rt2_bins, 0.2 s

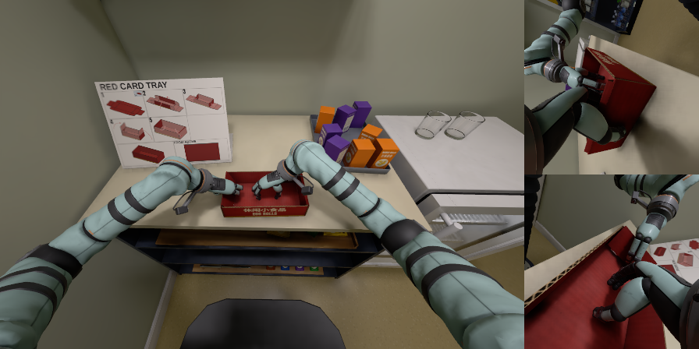R 466 -11 15, 0 1 -100, -1 100 1, 44, tips 13 11 105, 18 67 106, 3 68 105. L 470 115 31, 44 2 -90, -3 100 0, 22, tips 13 -22 104, 18 -55 104, 4 -58 104. Base. Head 1 42. Camera 144 2 504, 65 1 -76, 2 -100 0

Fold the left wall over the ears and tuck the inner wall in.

0 128 128 128 128 128 128 111 128 128 127 128 129 128 129 127 127 129 129 127 124 102 126 244 128 126 128 128 130 128 128 130 128 128 128 128 128 128
